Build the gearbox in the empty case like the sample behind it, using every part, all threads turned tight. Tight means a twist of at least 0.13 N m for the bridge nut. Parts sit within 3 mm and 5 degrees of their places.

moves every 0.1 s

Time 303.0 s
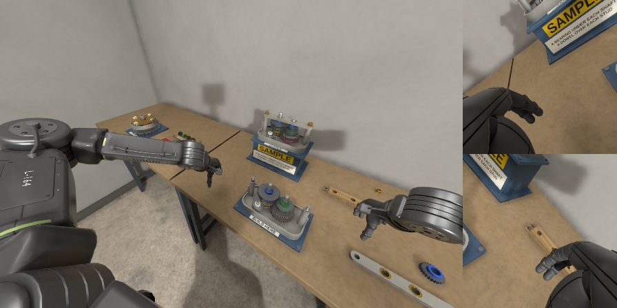C538 R598606302495600492546509588064t512501605i520578605m505577605r492535555l482533550e628540221 L486611354500600500470500405075t513504604i520417605m505417605r492466555l483467550e409544310

R570523469502501498500e508535438
R570527472
R569529475502500498500
R568530477
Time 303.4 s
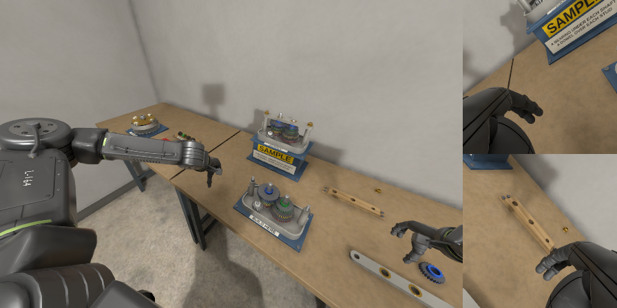C538 R623616292496600494546507588064t512501605i520578605m505577605r492534556l482533550e630552201 L486611354500600500470500405075t513504604i520417605m505417605r492466555l483467550e409544310

R566530478502500498500
R560527480502500498500
R551523483502500498500t500501500
R538517487502501498500
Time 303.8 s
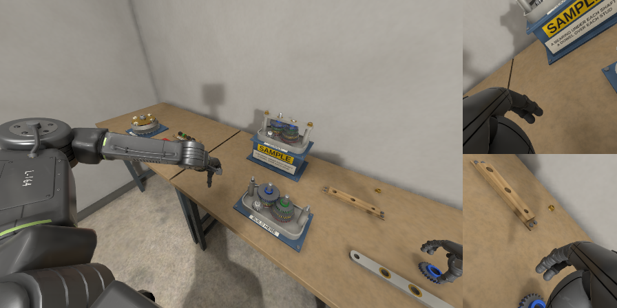C538 R645626285497600496546504589064t512501605i520578605m505577605r492534556l482533550e629556195 L486611354500600500470500405075t513504604i520417605m505417605r492466555l483467550e409544310

R526511491503501498500
R515506494
R507503496502500498500
hold
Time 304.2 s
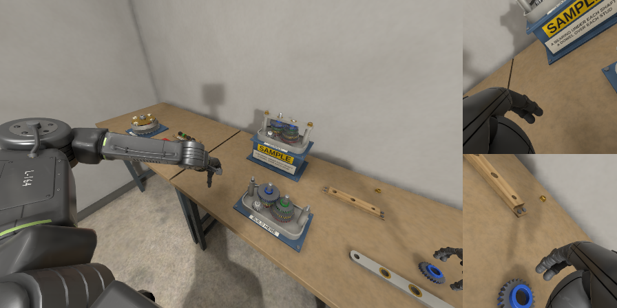C538 R653629282499600499547501589063t512502605i520578605m505577605r492534556l482533550e628557194 L486611354500600500470500405075t513504604i520417605m505417605r492466555l483467550e409544310

hold
R499499500
hold
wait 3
R498499501
